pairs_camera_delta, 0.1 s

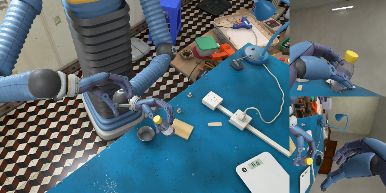R -75 24 768, 72 63 29, 55 -77 32, 55, tips 15 6 144, 23 77 142, 6 77 142, -10 77 137. L 67 110 902, 46 76 -45, -73 62 30, 41, tips 15 -16 145, 24 -73 143, 6 -71 142, -11 -67 137. Camera 916, 0 -62 -79

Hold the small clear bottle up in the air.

R: position x=+15 y=-1 z=+8 rotation rx=+8.6 ry=-0.6 rz=+3.7 grip=-1 thumb thumb_x=+0 thumb_y=-1 thumb_z=+0 index index_x=+0 index_y=+0 index_z=+0 middle middle_x=+0 middle_y=+0 middle_z=+0 ring ring_x=+0 ring_y=+0 ring_z=+0 | L: position x=-2 y=+0 z=+0 rotation rx=-0.3 ry=+0.1 rz=-0.4 grip=-15 thumb thumb_x=+1 thumb_y=-24 thumb_z=+1 index index_x=-3 index_y=+18 index_z=-5 middle middle_x=+0 middle_y=+9 middle_z=-3 ring ring_x=+0 ring_y=+2 ring_z=-1
